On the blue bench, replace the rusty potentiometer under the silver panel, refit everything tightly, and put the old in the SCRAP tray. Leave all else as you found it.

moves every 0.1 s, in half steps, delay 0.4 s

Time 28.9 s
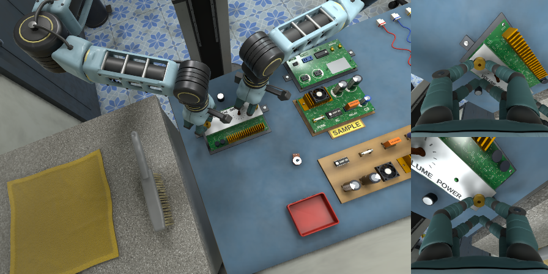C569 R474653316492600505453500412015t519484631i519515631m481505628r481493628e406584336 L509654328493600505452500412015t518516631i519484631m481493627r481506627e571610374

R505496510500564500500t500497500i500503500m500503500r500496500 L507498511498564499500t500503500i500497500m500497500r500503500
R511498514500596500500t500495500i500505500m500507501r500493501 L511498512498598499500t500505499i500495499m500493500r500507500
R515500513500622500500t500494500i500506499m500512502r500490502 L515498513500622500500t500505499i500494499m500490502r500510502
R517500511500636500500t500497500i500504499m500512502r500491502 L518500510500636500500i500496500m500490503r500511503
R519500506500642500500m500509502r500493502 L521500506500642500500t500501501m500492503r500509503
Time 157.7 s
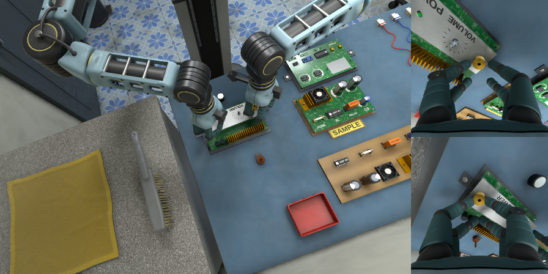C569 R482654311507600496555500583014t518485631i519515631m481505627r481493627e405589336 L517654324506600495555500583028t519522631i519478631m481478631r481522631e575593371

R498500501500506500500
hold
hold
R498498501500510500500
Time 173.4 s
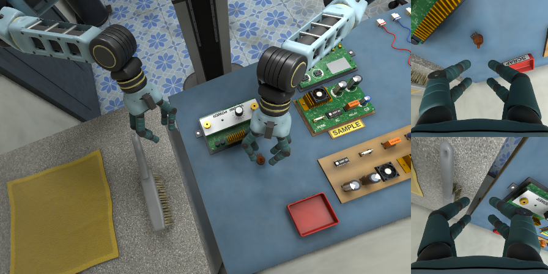C569 R448633303512590458572521566032t519476631i519524631m481524631r481476631e371580355 L514643286490587451598499479028t519522631i519478631m481478631r481522631e567609371

hold
hold
hold
hold
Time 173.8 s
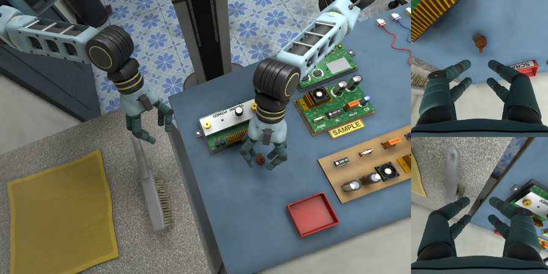C569 R448633303511590458572522566032t519476631i519524631m481524631r481476631e370580355 L514647285490586450598500481028t519522631i519478631m481478631r481522631e567611372

R503498503 L503500503
hold
L503498503
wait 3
L502514501t500496500i500506500m500504500r500496500
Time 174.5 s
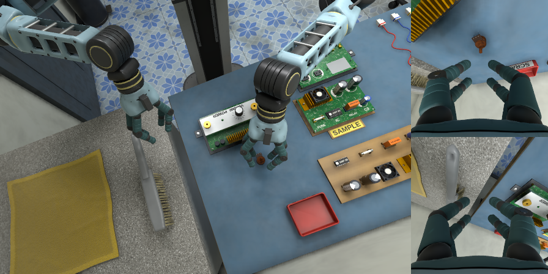C569 R448633303511590458572522566032t519476631i519524631m481524631r481476631e371580355 L514648285490586450598500481028t519522631i519478631m481478631r481522631e567611372

L502528499
L502536499t500496500m500504500r500496500
L502536501t500499500i500502499m500501500r500499500
L501532502t500496499i500507498m500506499r500494499
L501528502t500498500i500501500m500502500r500498500
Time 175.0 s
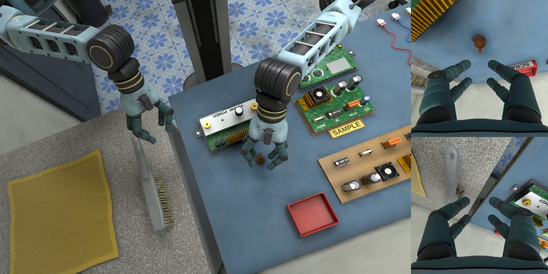C569 R448633303511590458572522566032t519476631i519524631m481524631r481476631e371580355 L514649285490586450598500481024t519520631i519480631m481479631r481520631e567612372

L501520502t500497499i500505499m500505499r500495499
L501510502t500501501i500499501m500499501r500501501
Lt500500501i500498501m500499501r500501501
hold
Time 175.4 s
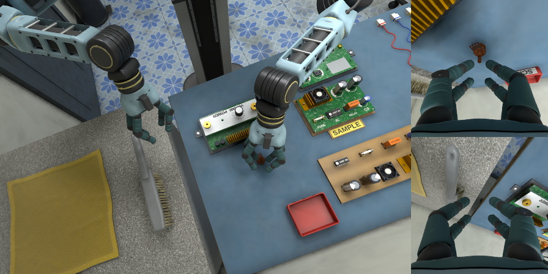C569 R448633303511590458572522566032t519476631i519524631m481524631r481476631e371580355 L514655284490586450598500481015t519516630i519486630m481484631r481516630e566614373

hold
Lt500494500i500505500m500505500r500495500
hold
Lt500494500i500506500m500506500r500495500
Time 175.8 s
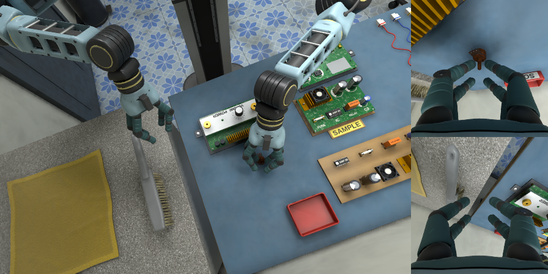C569 R448633303511590458572522566032t519476631i519524631m481524631r481476631e371580355 L514657285490586450598500481015t519516631i519485631m481484631r481516631e566614374

Lt500494500i500505500m500506500r500495500
Lt500494500i500505500m500505500r500495500
Lt500499500i500501500m500506500r500495500
Lt500497498i500504498m500502499r500498499
Lt500494497i500509496m500506497r500495497
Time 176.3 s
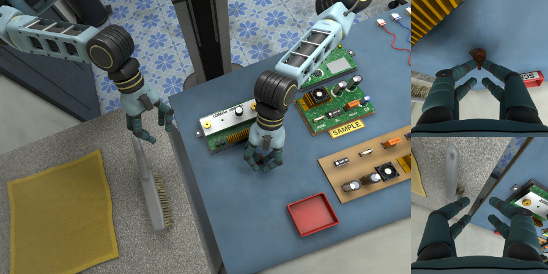C569 R448633303511590458572522566032t519476631i519524631m481524631r481476631e371580355 L515657285490586450598500481004t519510632i519489631m481489631r481511631e566614374

Lt500491496i500513494m500509495r500491495
L501496502
L501490502
L501472502
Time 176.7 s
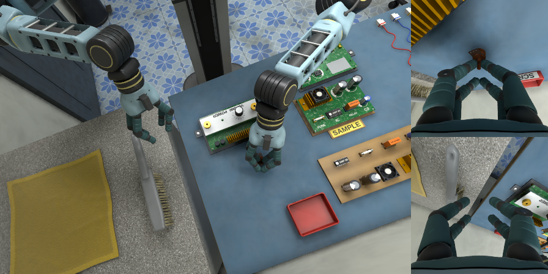C569 R448633303511590458572522566032t519476631i519524631m481524631r481476631e371580355 L515657285490586450598500481003t519509632i519490632m481493632r481507631e566614374

L501452502
L501426502
L506410500
L527412485
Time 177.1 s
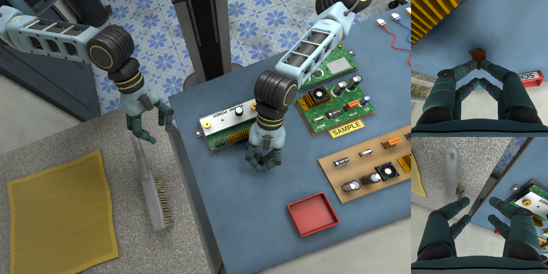C569 R448633303511590458572522566032t519476631i519524631m481524631r481476631e371580355 L515656285490586450598500481001t519507631i519490631m481494630r481506630e566614373

L553428470
L576456454499500502500
L591478446
L594492445
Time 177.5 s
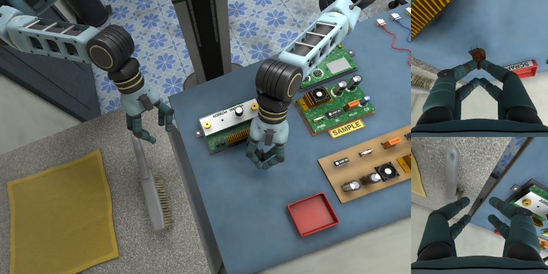C569 R448633303511590458572522566032t519476631i519524631m481524631r481476631e371580355 L515644284490586449598500481001t519507631i519490631m481494630r481506630e567609371

L586496449
L571498459
L553500470
L532498483
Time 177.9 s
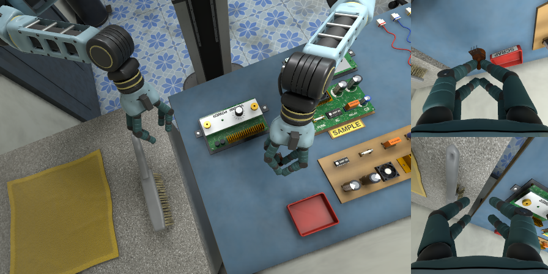C569 R448633303511590458572522566032t519476631i519524631m481524631r481476631e371580355 L528636276489586450598501480001t519507631i519490631m481494630r481506630e569604370

hold
hold
hold
B501500500
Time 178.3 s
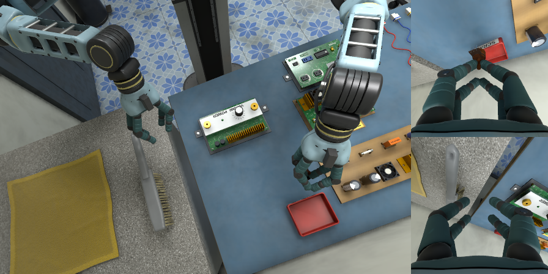C569 R448633303511590457572522566032t519476631i519524631m481524631r481476631e371580355 L540636268489586450598501480001t519507631i519490631m481494630r481506630e568602369

B508500500
B519500500
B530500500
B533500500
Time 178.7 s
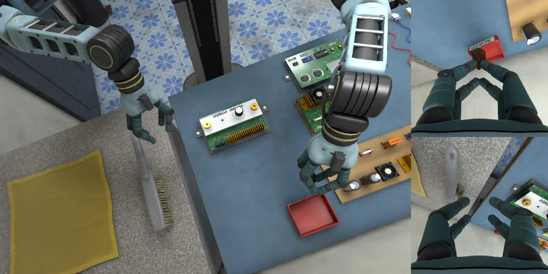C569 R448633303511590457572522566032t519476631i519524631m481524631r481476631e371580355 L541636268490586449598501481001t519507631i519490631m481494630r481506630e568601369

B528500500
B516500500
hold
hold
